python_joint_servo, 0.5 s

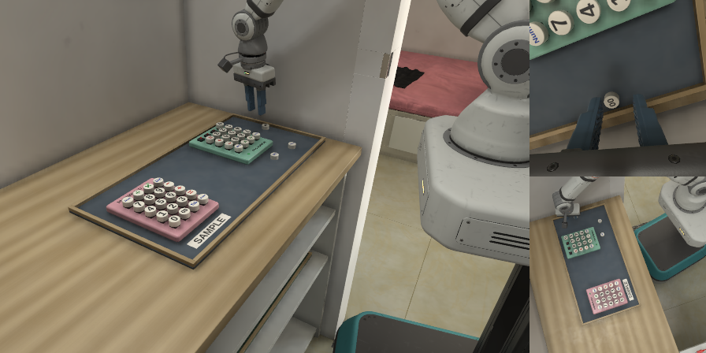R joints 24 50 93 -10 40 103, 580 -246 71, -7 -10 -99, 88 -48 -1, 30. Torso joints 540. Base. Camera 278 765 482, 22 -83 -51, -96 -28 4
arm.servo_j([0.411, 0.871, 1.617, -0.181, 0.690, 1.799])
arm.gripper.move(0.030)
torso.move(0.540)
base.move(0.000, 0.000, 0.000)

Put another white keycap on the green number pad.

arm.servo_j([0.437, 0.947, 1.580, -0.213, 0.724, 2.264])
